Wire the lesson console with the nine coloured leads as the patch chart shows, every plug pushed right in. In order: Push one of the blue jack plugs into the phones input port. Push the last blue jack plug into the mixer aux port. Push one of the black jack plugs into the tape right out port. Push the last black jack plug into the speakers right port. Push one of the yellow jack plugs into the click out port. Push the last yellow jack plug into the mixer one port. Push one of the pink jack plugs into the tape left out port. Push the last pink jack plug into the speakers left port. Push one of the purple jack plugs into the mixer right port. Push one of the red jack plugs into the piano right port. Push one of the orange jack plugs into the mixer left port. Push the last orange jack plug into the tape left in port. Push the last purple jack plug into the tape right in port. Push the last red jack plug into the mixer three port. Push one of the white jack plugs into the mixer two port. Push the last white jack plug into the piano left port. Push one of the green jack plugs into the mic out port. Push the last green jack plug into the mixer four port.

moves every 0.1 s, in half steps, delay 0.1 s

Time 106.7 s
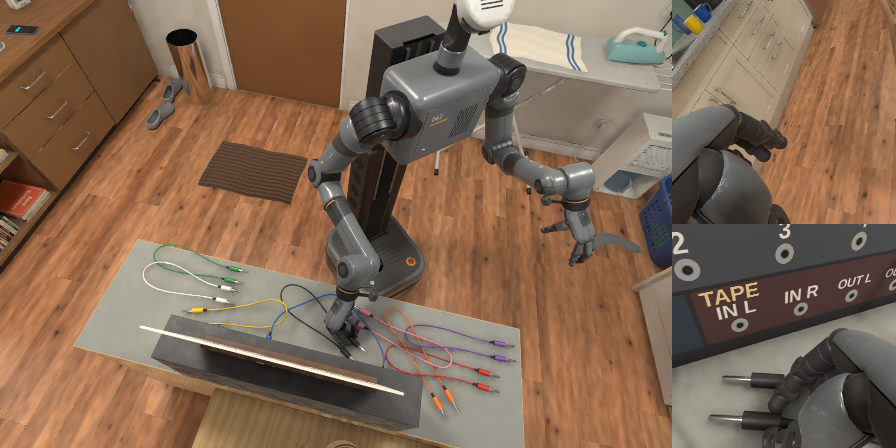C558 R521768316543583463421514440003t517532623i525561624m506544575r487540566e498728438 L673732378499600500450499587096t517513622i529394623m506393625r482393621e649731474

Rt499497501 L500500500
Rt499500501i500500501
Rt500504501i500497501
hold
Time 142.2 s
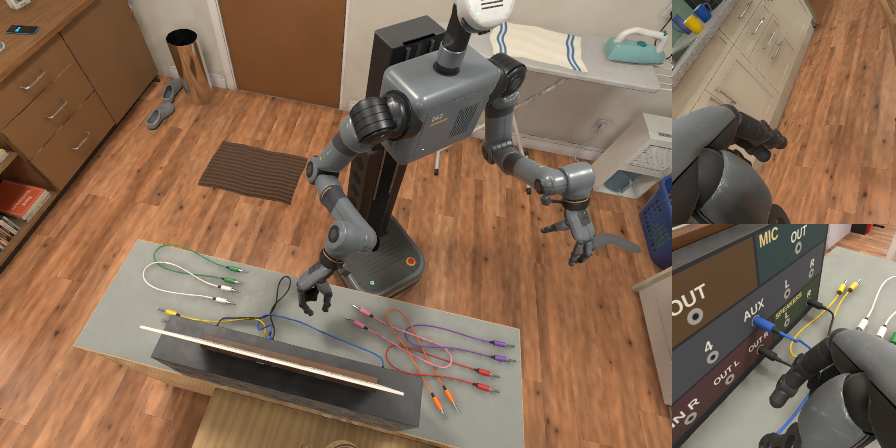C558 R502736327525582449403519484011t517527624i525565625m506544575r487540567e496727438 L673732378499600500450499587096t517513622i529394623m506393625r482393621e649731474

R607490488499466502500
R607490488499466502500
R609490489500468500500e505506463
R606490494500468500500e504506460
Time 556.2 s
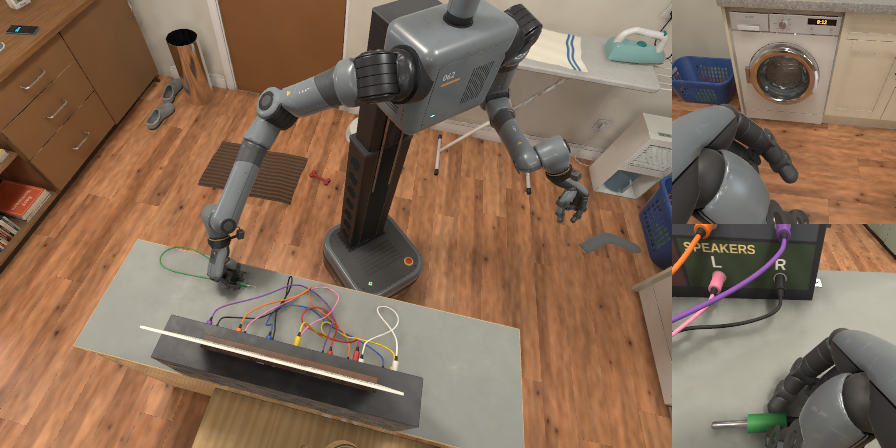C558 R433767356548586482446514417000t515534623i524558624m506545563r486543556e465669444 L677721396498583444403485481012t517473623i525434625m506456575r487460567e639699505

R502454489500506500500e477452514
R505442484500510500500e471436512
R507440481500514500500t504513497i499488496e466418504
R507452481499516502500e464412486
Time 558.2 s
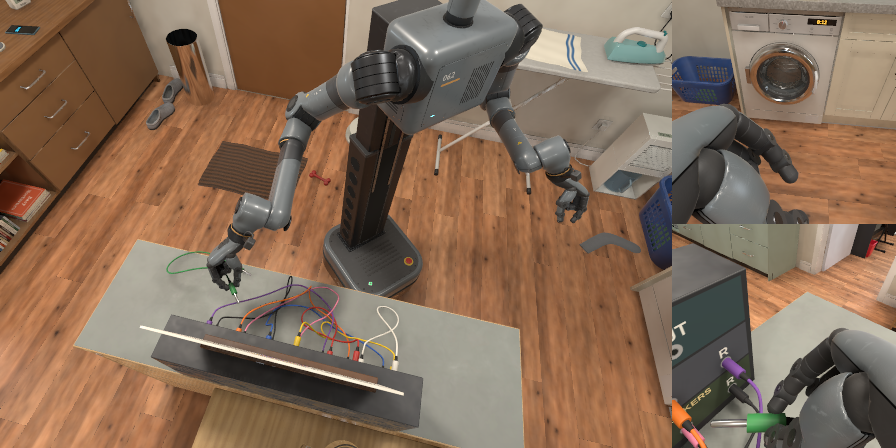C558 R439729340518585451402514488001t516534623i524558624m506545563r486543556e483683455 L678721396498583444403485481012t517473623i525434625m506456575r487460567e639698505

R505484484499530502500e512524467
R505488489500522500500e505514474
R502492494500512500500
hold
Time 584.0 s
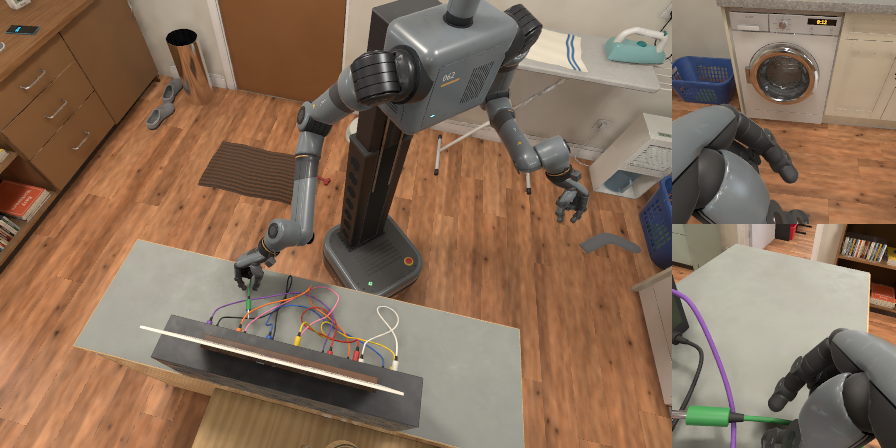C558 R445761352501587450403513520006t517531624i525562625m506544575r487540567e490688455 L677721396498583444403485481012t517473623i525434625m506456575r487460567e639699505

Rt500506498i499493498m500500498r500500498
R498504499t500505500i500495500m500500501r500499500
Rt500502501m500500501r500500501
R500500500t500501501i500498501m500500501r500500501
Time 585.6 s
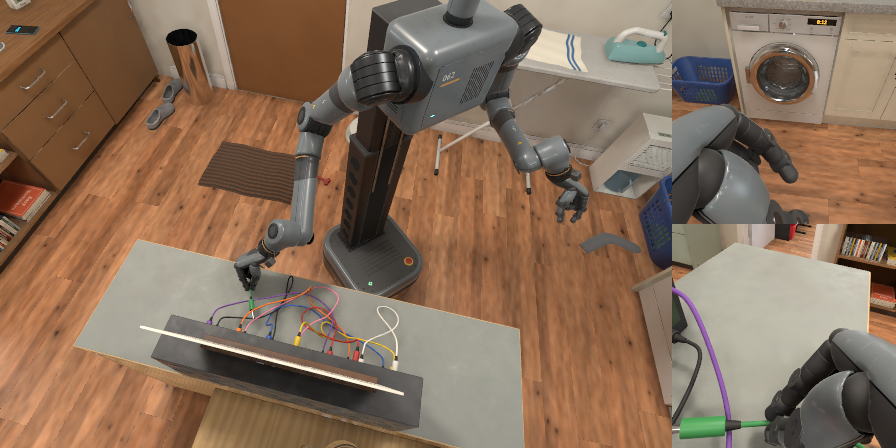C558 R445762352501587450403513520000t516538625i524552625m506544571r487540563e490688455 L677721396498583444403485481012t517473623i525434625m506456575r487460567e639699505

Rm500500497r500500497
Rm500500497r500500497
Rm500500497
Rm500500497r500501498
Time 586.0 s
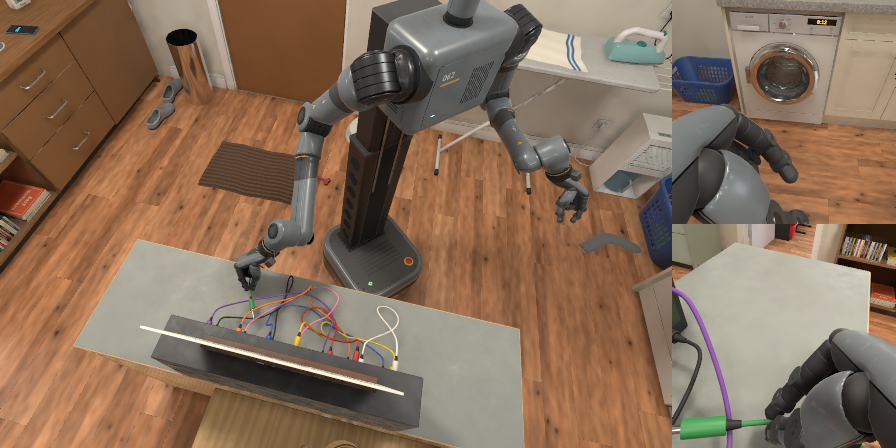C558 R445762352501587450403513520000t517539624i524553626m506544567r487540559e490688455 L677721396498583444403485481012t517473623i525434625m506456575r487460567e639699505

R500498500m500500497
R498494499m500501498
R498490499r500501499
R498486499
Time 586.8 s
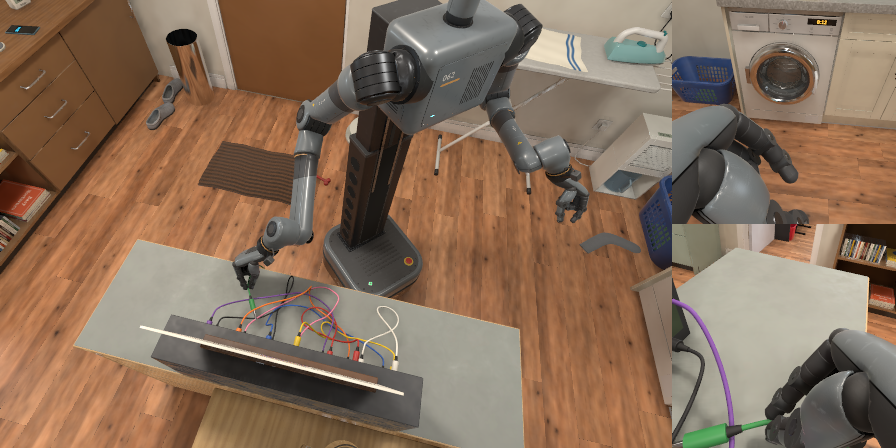C558 R444758351501587450403513520000t517539624i524553626m506545564r486542557e489688455 L677721396498583444403485481012t517473623i525434625m506456575r487460567e639699505

hold
R500500500
hold
hold
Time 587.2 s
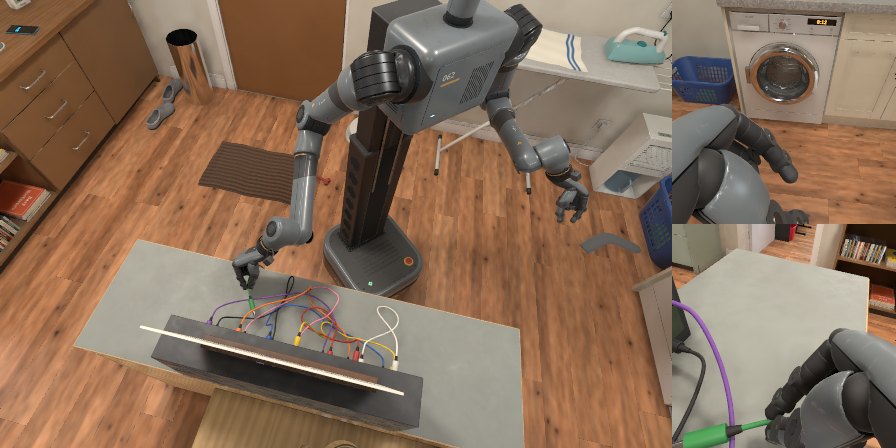C558 R444758351501587450403513520000t517539624i524553626m506545564r486542557e489687455 L677721396498583444403485481012t517473623i525434625m506456575r487460567e639699505

hold
hold
hold
hold
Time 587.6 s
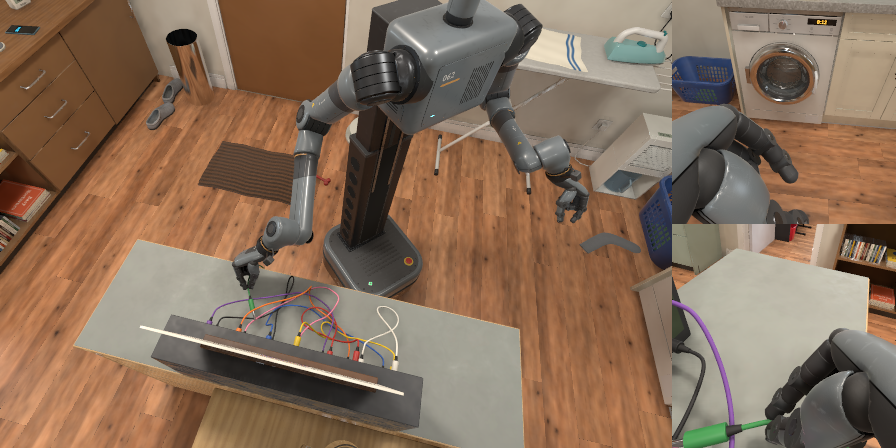C558 R444758351501587450403513520000t517539624i524553626m506545564r486542557e489687455 L677721396498583444403485481012t517473623i525434625m506456575r487460567e639699505

hold
hold
hold
hold
R500494500
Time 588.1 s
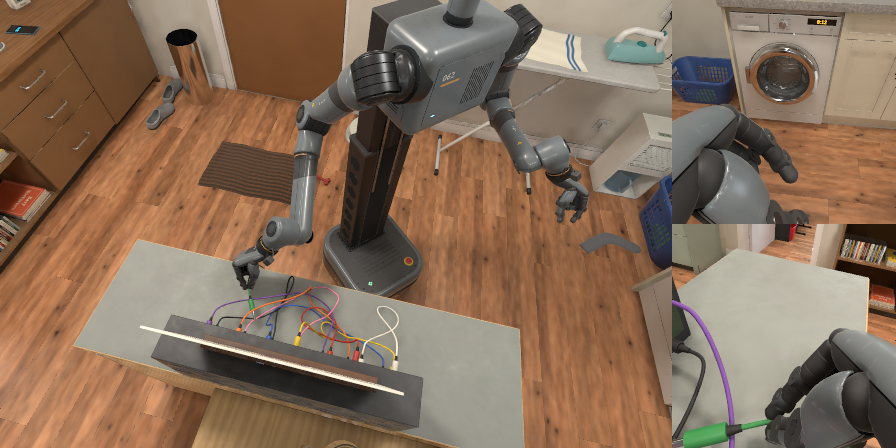C558 R444758351501587450403513520000t517539624i524553626m506545564r486542557e489687455 L677721396498583444403485481012t517473623i525434625m506456575r487460567e639699505

R500486500500498500500
R498474499
R497464501500496500500e484482511
R497452501500494500500e480478516
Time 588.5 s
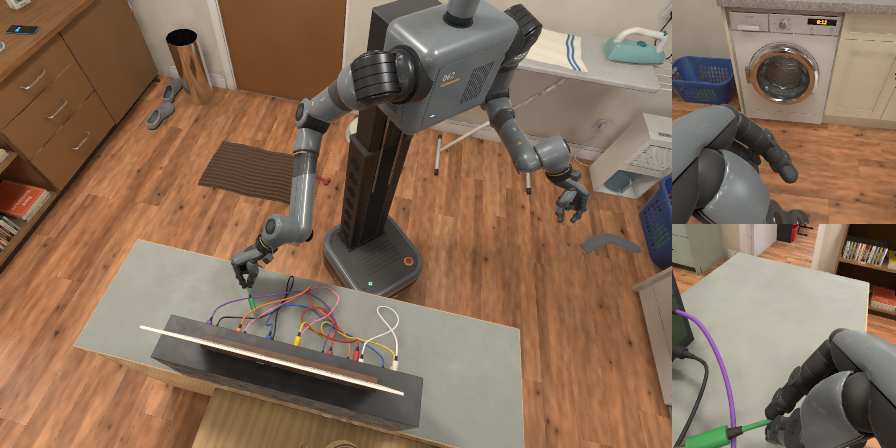C558 R444753351502587450402513518000t517539624i524553626m506545564r486542557e487685457 L678721396498583444403485481012t517473623i525434625m506456575r487460567e639698505

R496446500500494500500e480478516
R496444500500496500500e481478514
R497444498500494500500
R496442500500492500500
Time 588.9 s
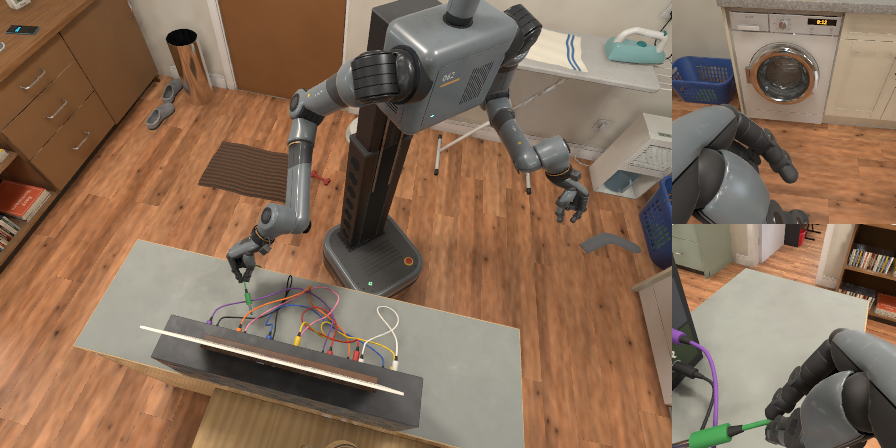C558 R443743351504587450402513515000t517539624i524553626m506545564r486542557e484682459 L677721396498583444403485481012t517473623i525434625m506456575r487460567e639699505

R493440503500492500500
R492436509500490500500
R486432515501488498500e500478526
R483430520501486498500e516490527
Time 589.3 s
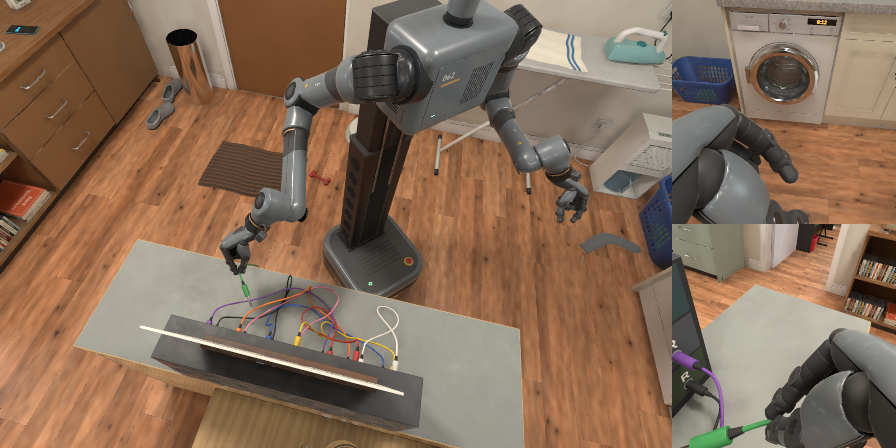C558 R441728353508587451401513507000t517539624i524553626m506545564r486542557e481675465 L677721396498583444403485481012t517473623i525434625m506456575r487460567e639699505

R480430523500484500500e522496526
R480428523500484500500e513488528
R480428523500484500500e497472527
R479428525500482500500e498474522
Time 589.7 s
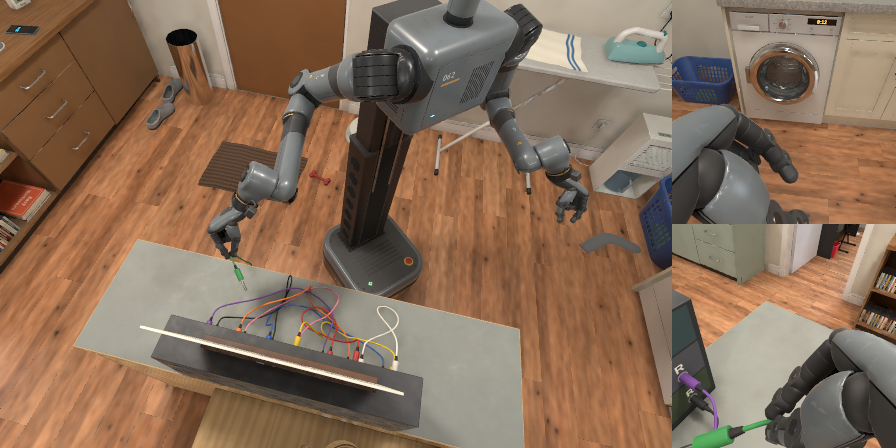C558 R437713358514587452401513495000t517539624i524553626m506545564r486542557e484672470 L678721396498583444403485481012t517473623i525434625m506456575r487460567e639698505

R480428523500482500500e499476521
R482428524501484498500e500484514
R482428524501484498500e503496507
R483428522500484500500e506508499
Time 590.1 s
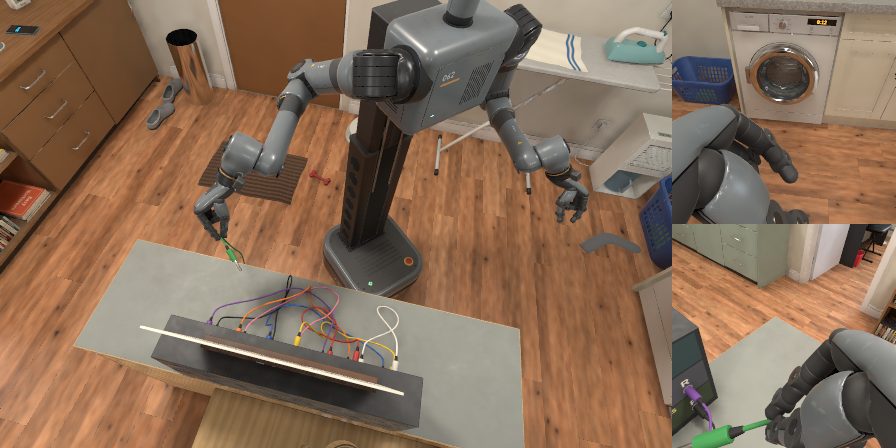C558 R433697363520586454403513482000t517539624i524553626m506545564r486542557e484669474 L677721396498583444403485481012t517473623i525434625m506456575r487460567e639699505

R486428522500486500500e503512492
R488430523500488500500e501516487
R490432522500492500500e500520478
R495432523501494498500e496524473
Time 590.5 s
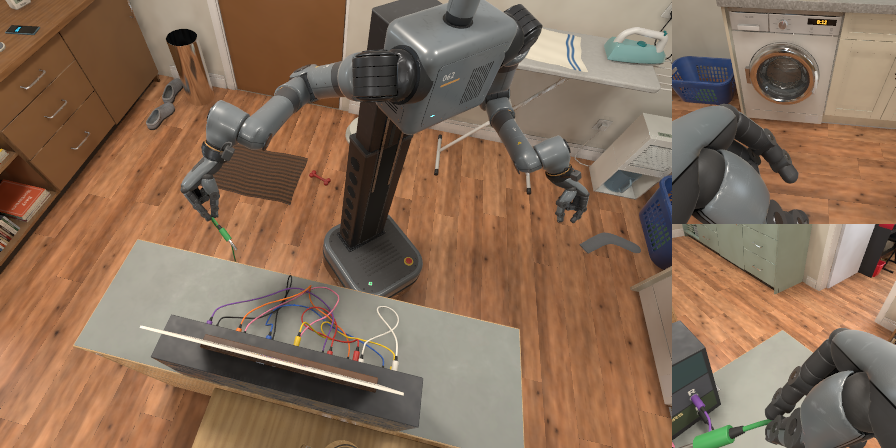C558 R431682368524586456404513473000t517539624i524553626m506545564r486542557e485672471 L677721396498583444403485481012t517473623i525434625m506456575r487460567e639699505

R498432522e492524469
R499434521500498500500e488524464
R499434521500498500500e482508472
R498432522500496500500e474486488
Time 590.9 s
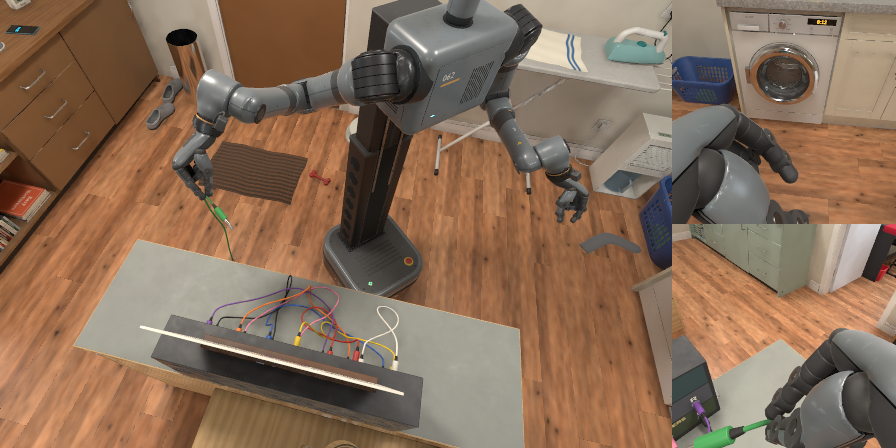C558 R430669372525586456405513471000t517539624i524553626m506545564r486542557e483676466 L677721396498583444403485481012t517473623i525434625m506456575r487460567e639699505

R498432522
R499434521500498500500
R501434517
R501438513501498498500
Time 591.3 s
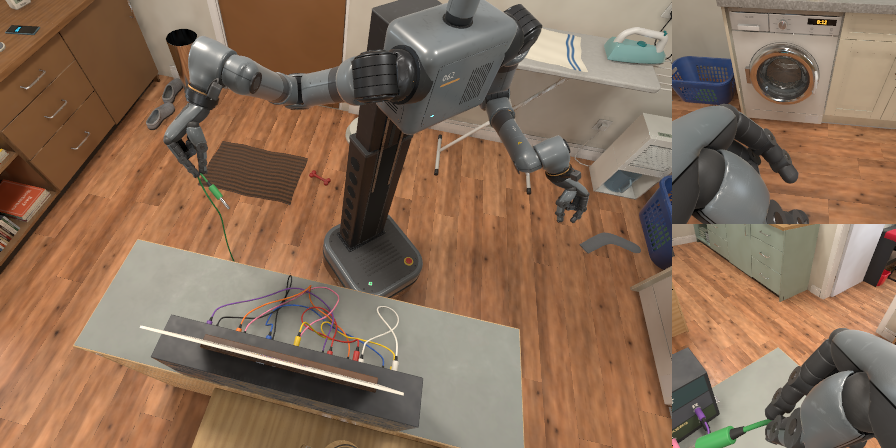C558 R430653378526586457406513469000t517539624i524553626m506545564r486542557e476670464 L677721396498583444403485481012t517473623i525434625m506456575r487460567e639699505

R501440506
R501442503
R502444501
R503444502
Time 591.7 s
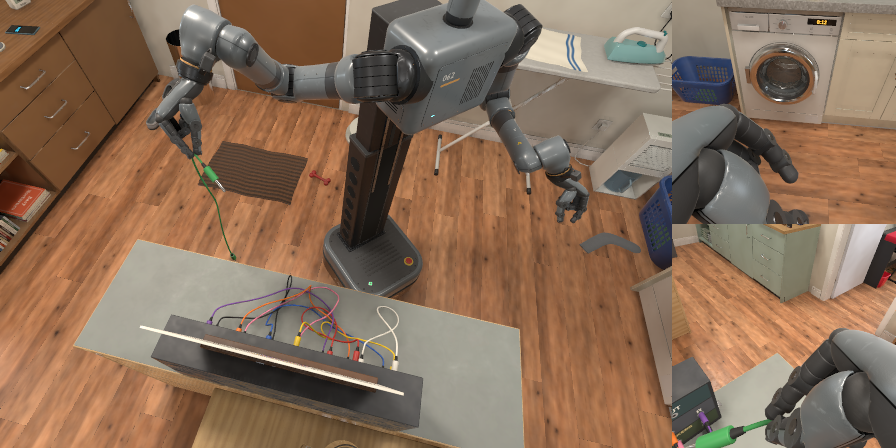C558 R430640379527586457406513469000t517539624i524553626m506545564r486542557e470663463 L677721396498583444403485481012t517473623i525434625m506456575r487460567e639699505

R503444502
R503444502
R504444500
R503450499499500502500
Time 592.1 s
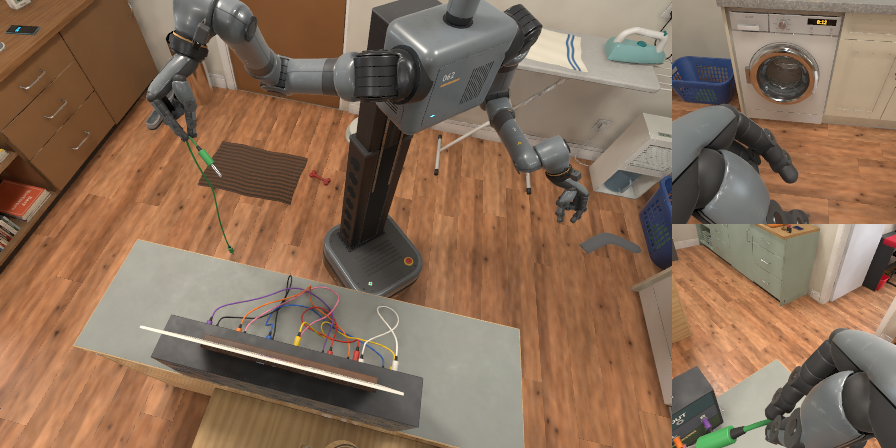C558 R431628379527586457406514468000t517539624i524553626m506545564r486542557e464655460 L677721396498583444403485481012t517473623i525434625m506456575r487460567e639699505

R502458501
R502472501
R502482501
hold
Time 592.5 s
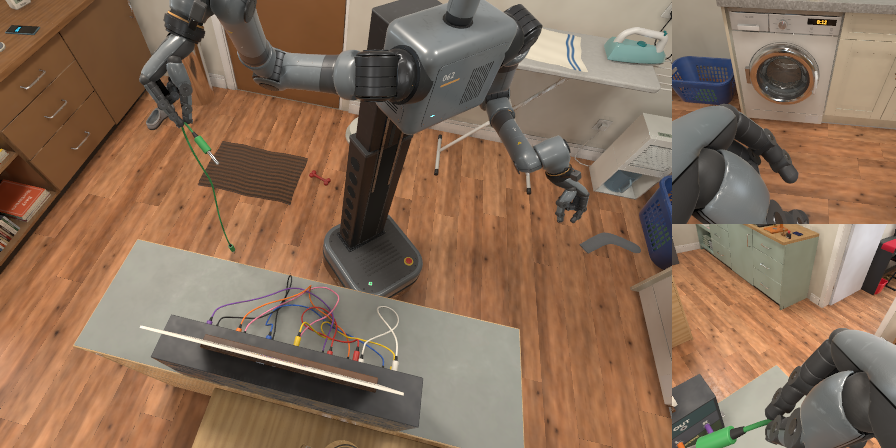C558 R431622379526587457406513468000t517539624i524553626m506545564r486542557e462651459 L677721396498583444403485481012t517473623i525434625m506456575r487460567e639699505

R500496500
hold
hold
R500500500
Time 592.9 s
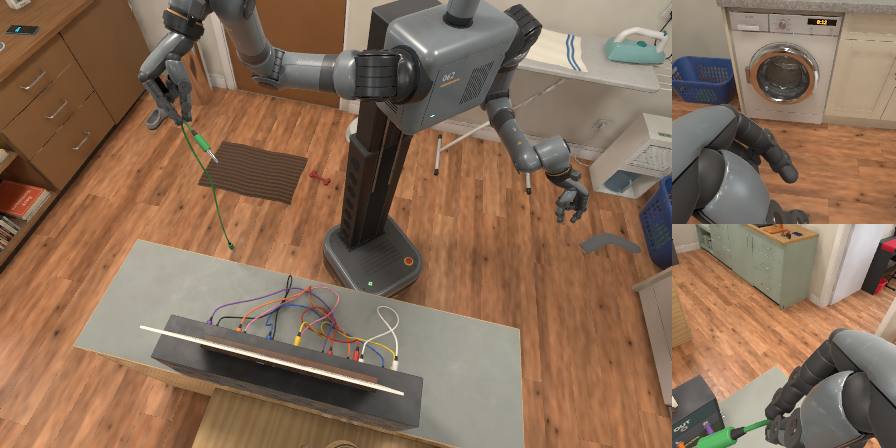C558 R431621379526586457406513468000t517539624i524553626m506545564r486542557e462650459 L677721396498583444403485481012t517473623i525434625m506456575r487460567e639699505

hold
hold
hold
hold
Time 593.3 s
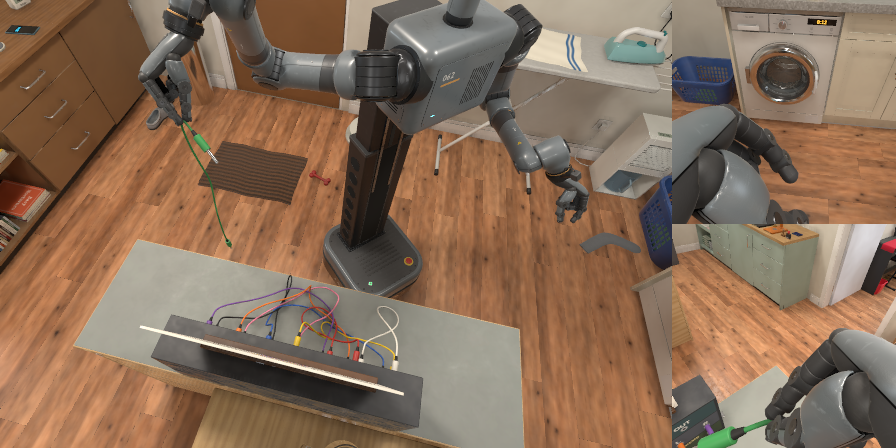C558 R431621379526586457406513468000t517539624i524553626m506545564r486542557e462650459 L677721396498583444403485481012t517473623i525434625m506456575r487460567e639699505

hold
hold
hold
hold
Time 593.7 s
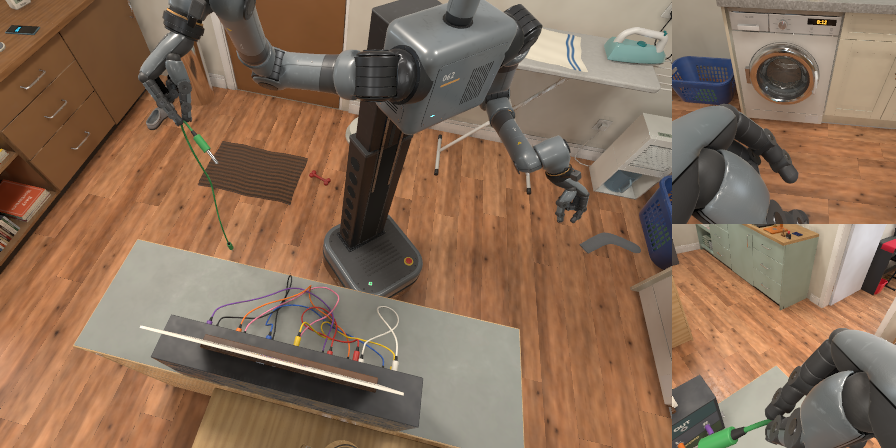C558 R431621379526586457406513468000t517539624i524553626m506545564r486542557e462650459 L677721396498583444403485481012t517473623i525434625m506456575r487460567e639699505

hold
hold
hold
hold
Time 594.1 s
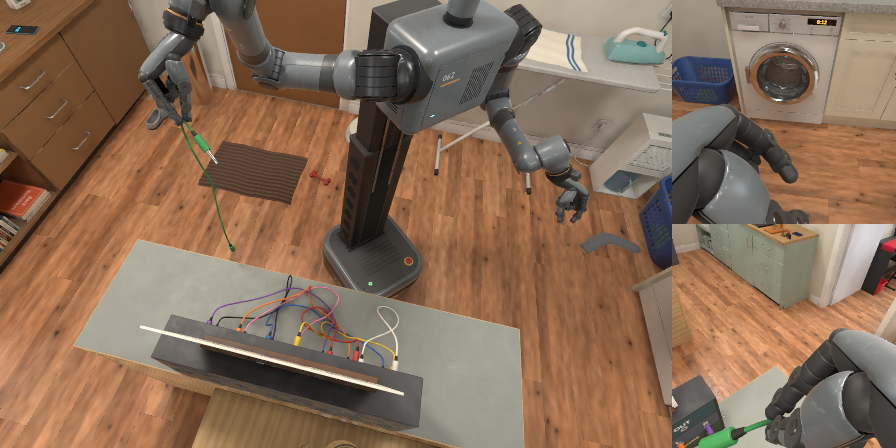C558 R431621379526586457406513468000t517539624i524553626m506545564r486542557e462650459 L677721396498583444403485481012t517473623i525434625m506456575r487460567e639699505

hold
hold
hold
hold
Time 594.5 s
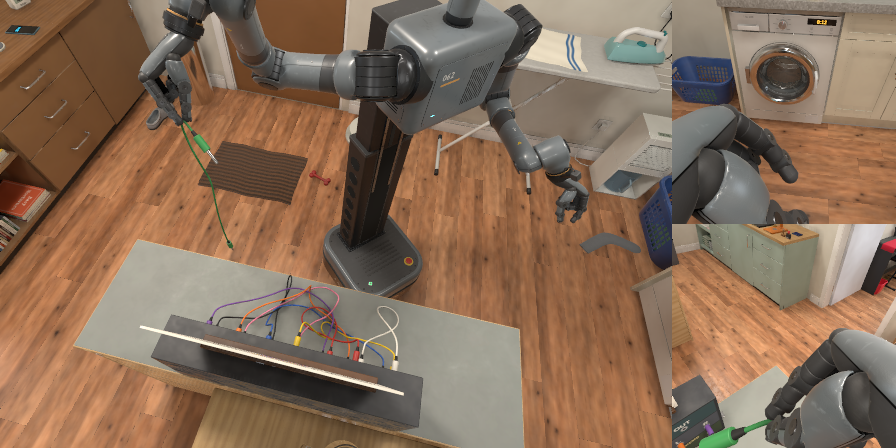C558 R431621379526586457406513468000t517539624i524553626m506545564r486542557e462650459 L677721396498583444403485481012t517473623i525434625m506456575r487460567e639699505

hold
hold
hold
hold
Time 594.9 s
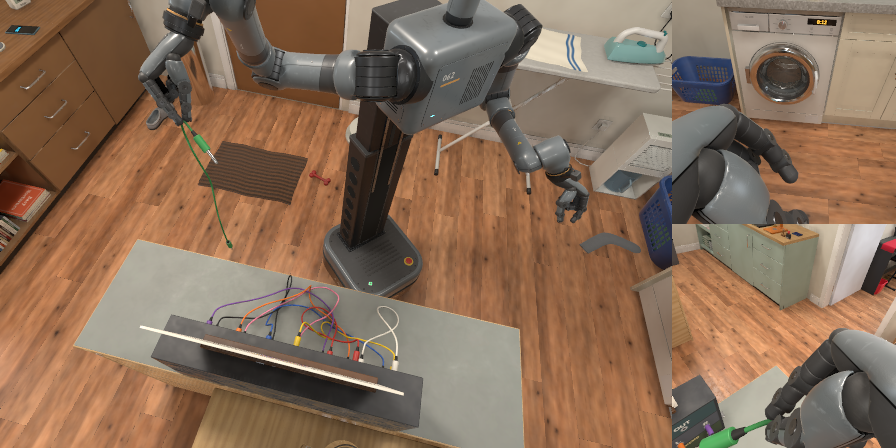C558 R431621379526586457406513468000t517539624i524553626m506545564r486542557e462650459 L677721396498583444403485481012t517473623i525434625m506456575r487460567e639699505

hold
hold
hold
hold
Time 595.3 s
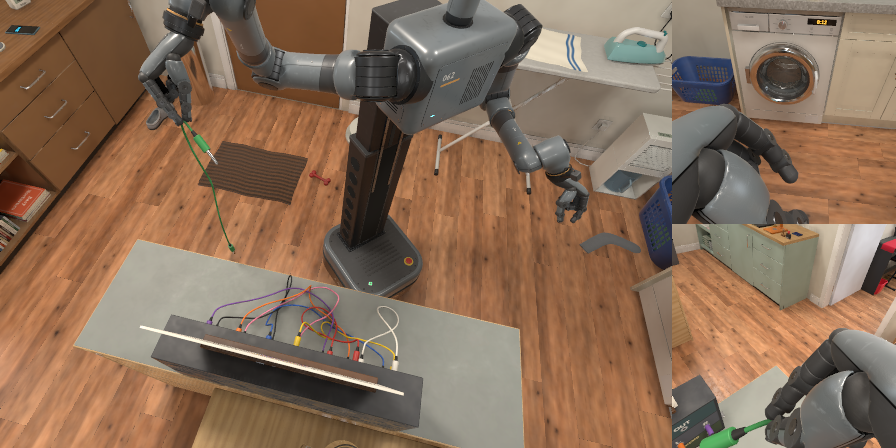C558 R431621379526586457406513468000t517539624i524553626m506545564r486542557e462650459 L677721396498583444403485481012t517473623i525434625m506456575r487460567e639699505

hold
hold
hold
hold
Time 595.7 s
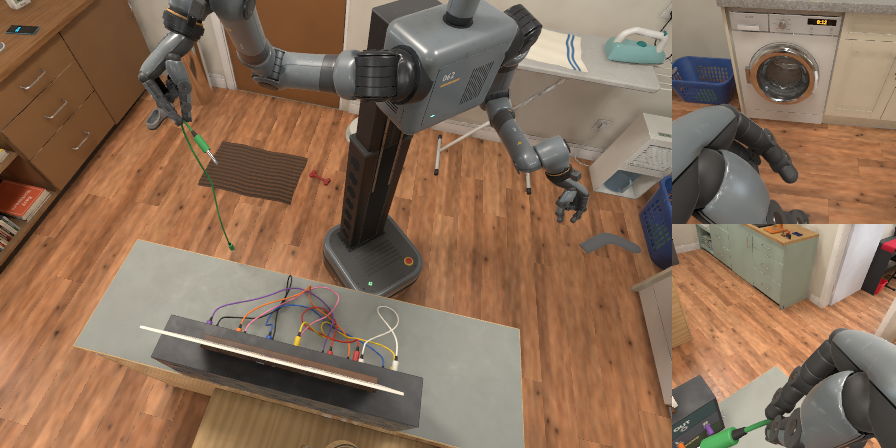C558 R431621379526586457406513468000t517539624i524553626m506545564r486542557e462650459 L677721396498583444403485481012t517473623i525434625m506456575r487460567e639699505

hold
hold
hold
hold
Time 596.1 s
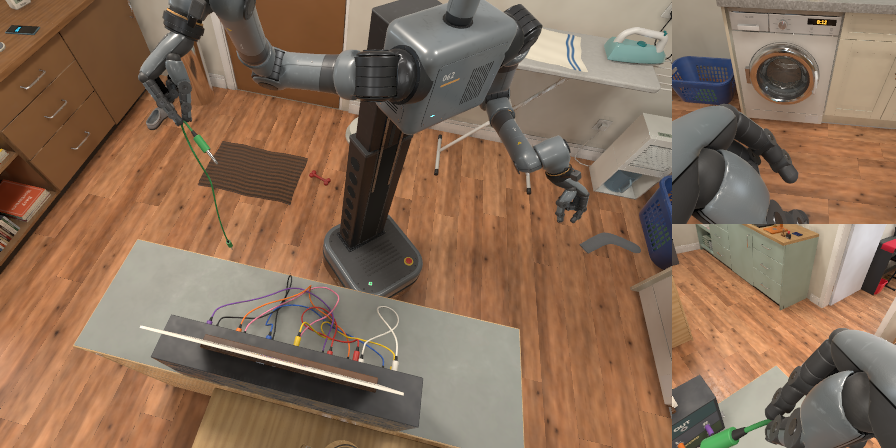C558 R431621379526586457406513468000t517539624i524553626m506545564r486542557e462650459 L677721396498583444403485481012t517473623i525434625m506456575r487460567e639699505

R500500496
R502500489
R506498480
R508498472
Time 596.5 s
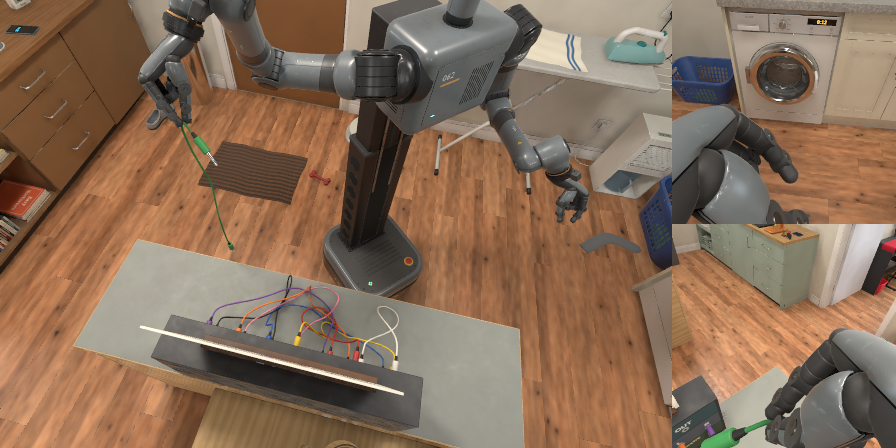C558 R432621377526586457406513468000t517539624i524553626m506545564r486542557e461650458 L677721396498583444403485481012t517473623i525434625m506456575r487460567e639699505

R509498468
R507498467
R507498467
R508498465
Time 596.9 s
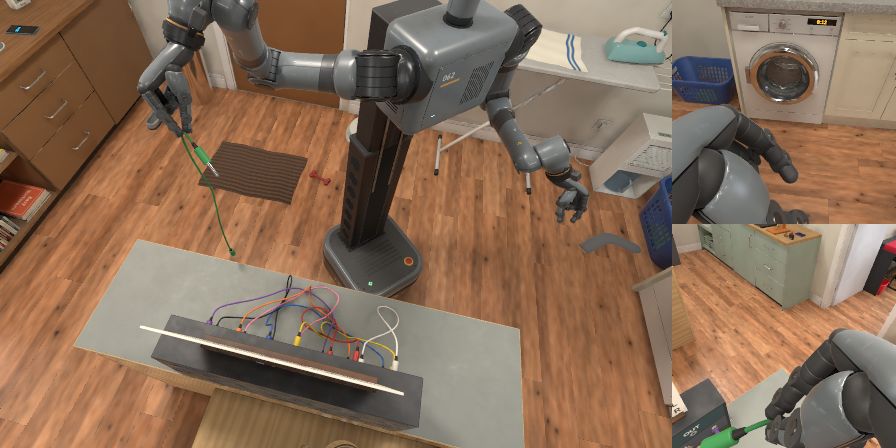C558 R433621371526587457406513468000t517539624i524553626m506545564r486542557e459648455 L677721396498583444403485481012t517473623i525434625m506456575r487460567e639699505

R510498466
R510498466
R507498467
R507498467
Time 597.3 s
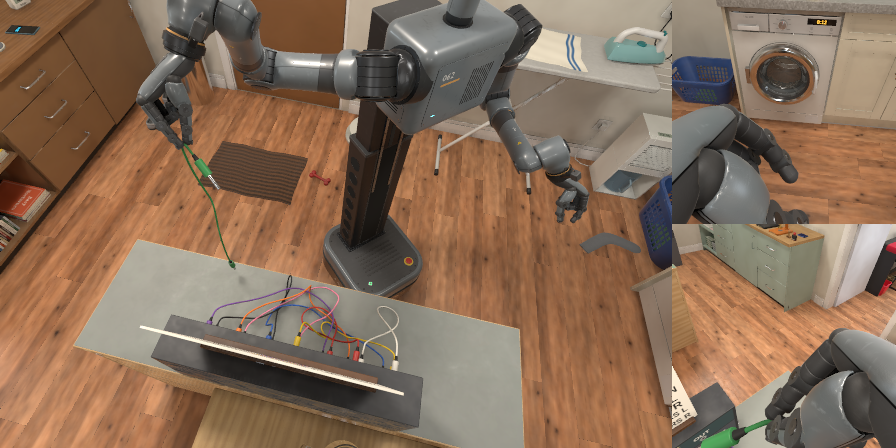C558 R435620363526587457406513468000t517539624i524553626m506545564r486542557e457645451 L677721396498583444403485481012t517473623i525434625m506456575r487460567e639699505

R507498467
R509500468e491498473
R507502471e493508467
R503506473e495512471
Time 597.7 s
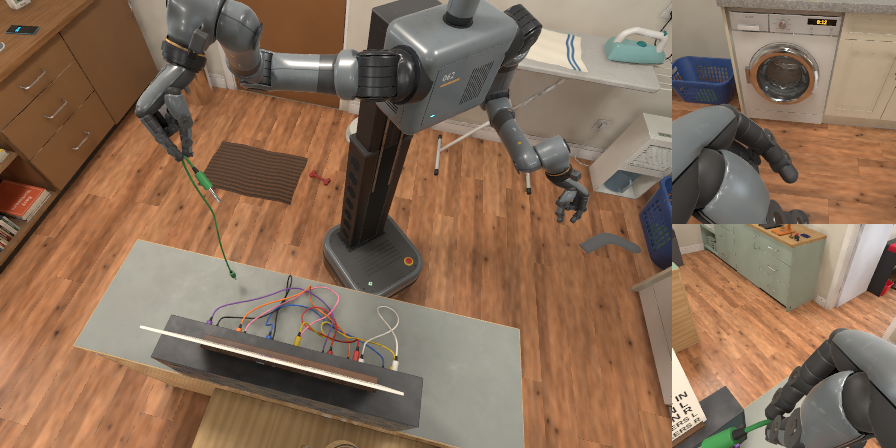C558 R437620356526587457406513468000t517539624i524553626m506545564r486542557e455644447 L677721396498583444403485481012t517473623i525434625m506456575r487460567e639699505

R496514483
R489522495500498500500
R482526503
R479528503500498500500
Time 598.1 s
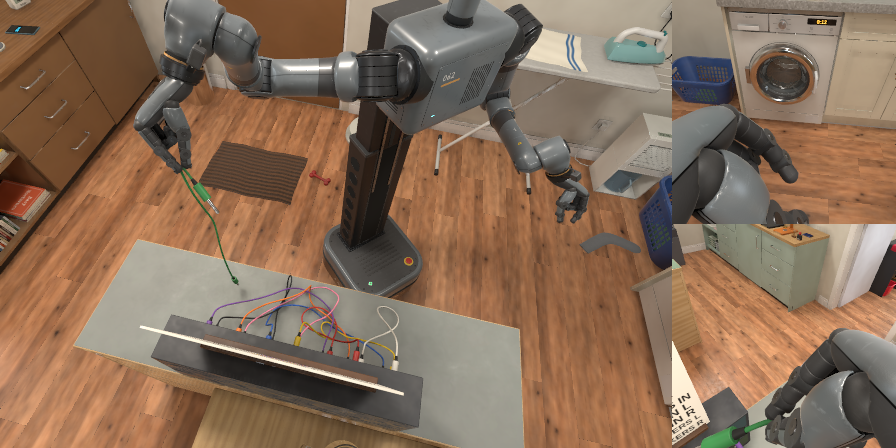C558 R435625353527587458406513467000t517539624i524553626m506545564r486542557e456647444 L677721396498583444403485481012t517473623i525434625m506456575r487460567e639698505

R473530504500498500500
R469534504
R465536503500498500500
R461536506500496500500
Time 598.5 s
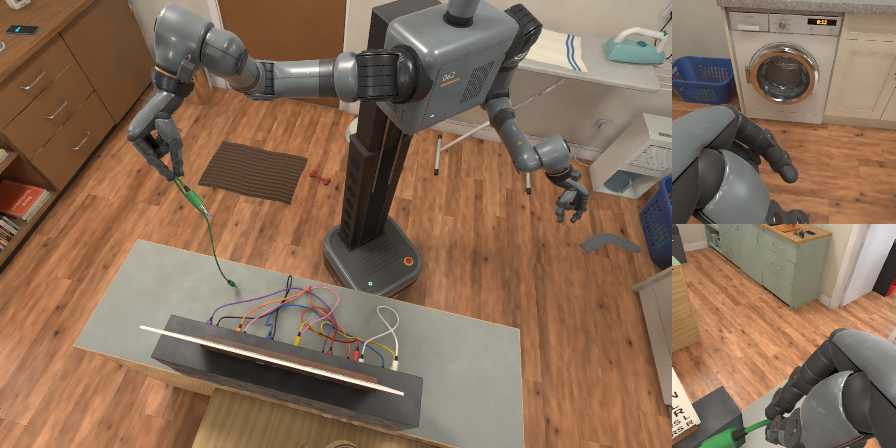C558 R429632354527587458407513466000t517539624i524553626m506545564r486542557e457651447 L677721396498583444403485481012t517473623i525434625m506456575r487460567e639698505

R457538508e509526501
R458538506500498500500e509536487
R456540505500498500500e509532489
R452544505500498500500
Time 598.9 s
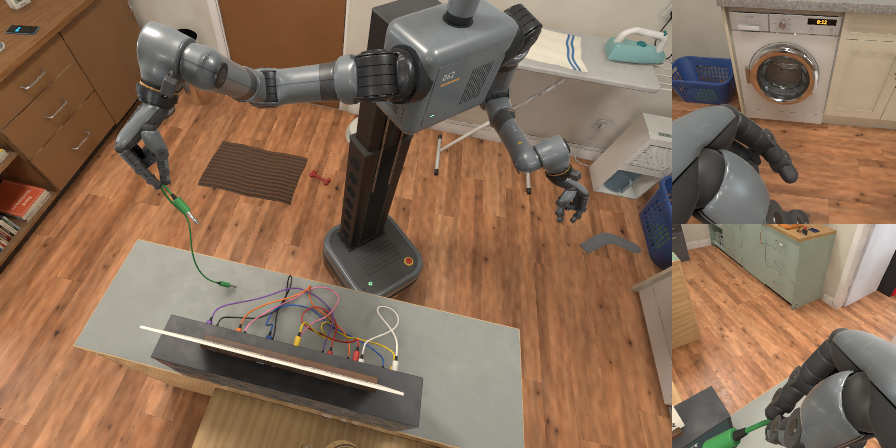C558 R419640355529586459408513464000t517539624i524553626m506545564r486542557e459657445 L677721396498583444403485481012t517473623i525434625m506456575r487460567e639699505

R445546508500498500500
R441548510500498500500
R440548512499498502500
R439550510499498502500e504518486
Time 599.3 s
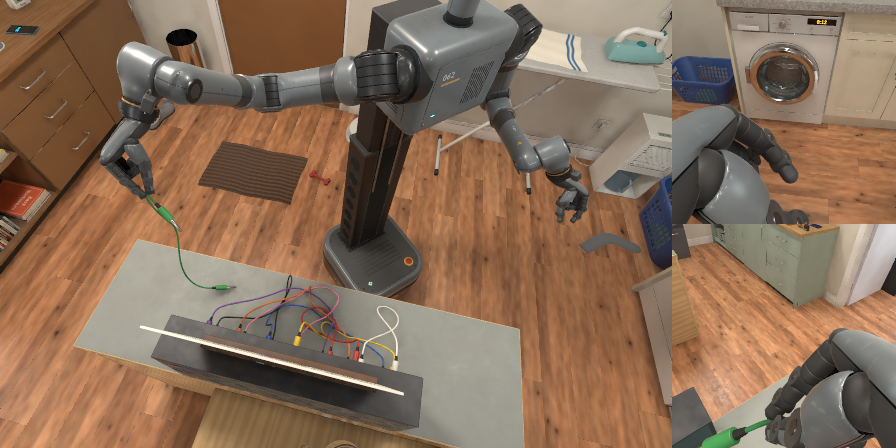C558 R407651357529586459408513462000t517539624i524553626m506545564r486542557e460660446 L677721396498583444403485481012t517473623i525434625m506456575r487460567e639698505

R438550508500498500500e503522473
R440550504e499514476
R442552505500498500500e498504484
R444552506
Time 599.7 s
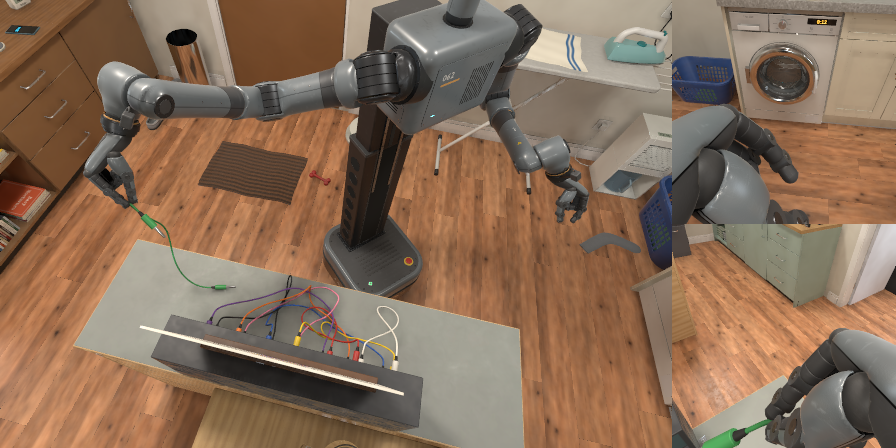C558 R393662358530586459409514461000t517539624i524553626m506545564r486542557e460662441 L677721396498583444403485481012t517473623i525434625m506456575r487460567e639699505

R446554503
R446556499
R447558497
R448558495502500501500
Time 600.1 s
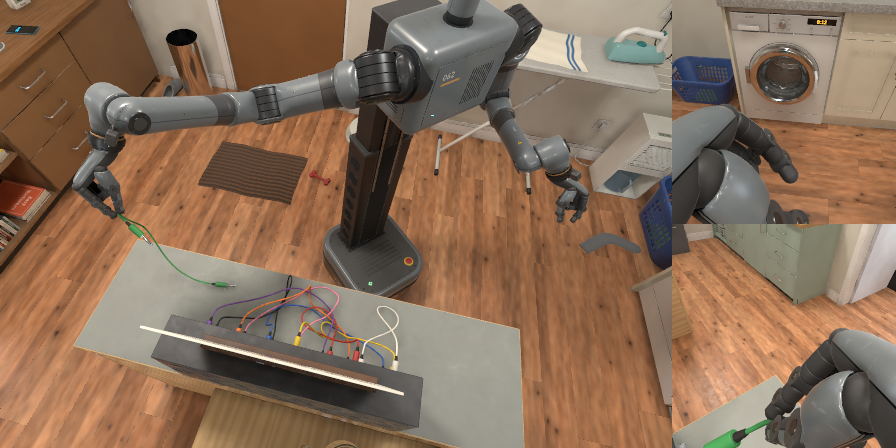C558 R382674357530586459409513460000t517539624i524553626m506545564r486542557e459661436 L677721396498583444403485481012t517473623i525434625m506456575r487460567e639698505

R447558497
R448558495499500502500
R450556496499500502500
R453552496
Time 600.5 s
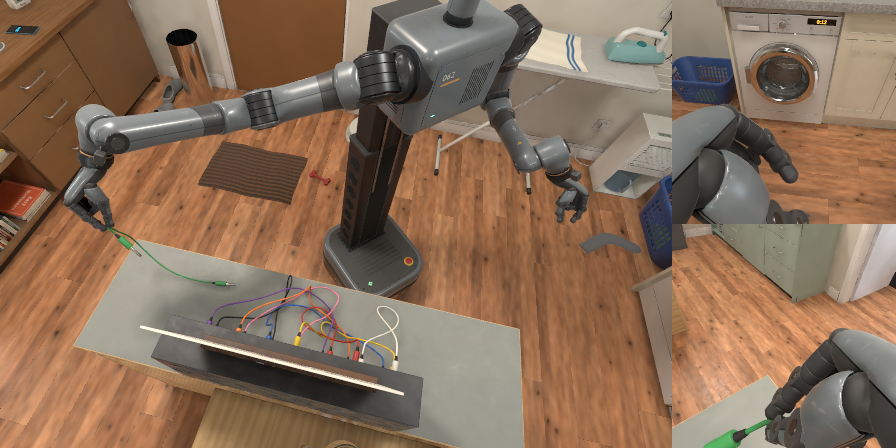C558 R372685357530586460409513460000t517539624i524553626m506545564r486542557e457659430 L677721396498583444403485481012t517473623i525434625m506456575r487460567e639698505

R464538496
R478522498
R489510498
R498502499500500500500
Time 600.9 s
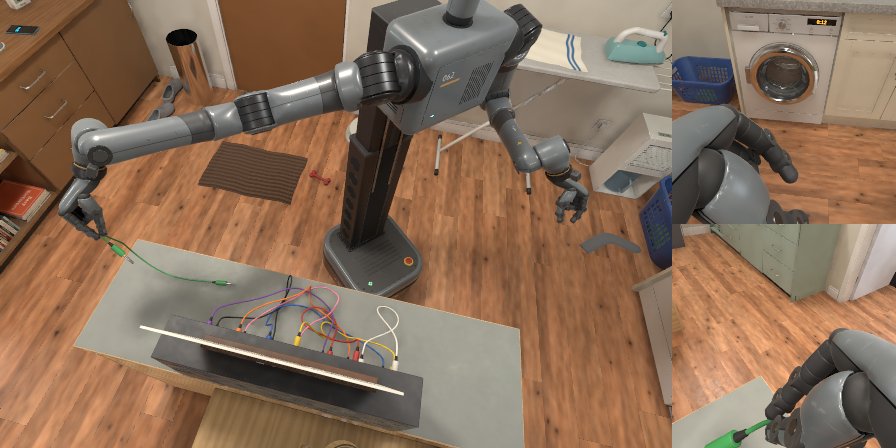C558 R365693356530587460409513461000t517539624i524553626m506545564r486542557e455654421 L677721396498583444403485481012t517473623i525434625m506456575r487460567e639698505

hold
hold
hold
hold
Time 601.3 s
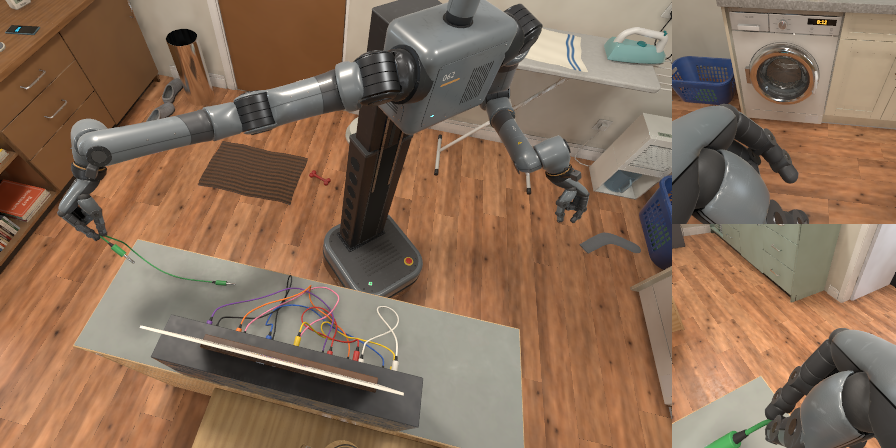C558 R365693356530586460409513460000t517539624i524553626m506545564r486542557e455654421 L677721396498583444403485481012t517473623i525434625m506456575r487460567e639698505

hold
hold
hold
R500498500 L500502500
